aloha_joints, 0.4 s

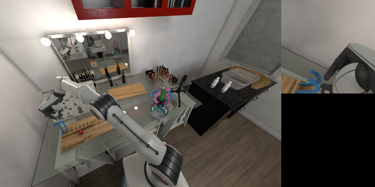R joints -36 59 43 21 74 -88, 599 588 181, -12 8 -99, -2 100 8, 1, tips 22 50 177, 22 83 178, 9 62 105, -14 57 94, -30 55 84. Torso joints 487. Base. Camera 20 131 801, 68 -25 -69, -34 -94 0
[-0.632, 1.025, 0.746, 0.369, 1.300, -1.537, 0.01, 0.022, 0.050, 0.177, 0.022, 0.083, 0.178, 0.009, 0.062, 0.105, -0.014, 0.057, 0.094, -0.030, 0.055, 0.084, 0.487, 0.000, 0.000, 0.000]

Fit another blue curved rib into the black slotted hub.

[-0.633, 1.015, 0.767, 0.377, 1.288, -1.540, 0.01, 0.021, 0.050, 0.177, 0.022, 0.083, 0.178, 0.009, 0.062, 0.105, -0.014, 0.057, 0.094, -0.030, 0.055, 0.084, 0.487, 0.000, 0.000, 0.000]
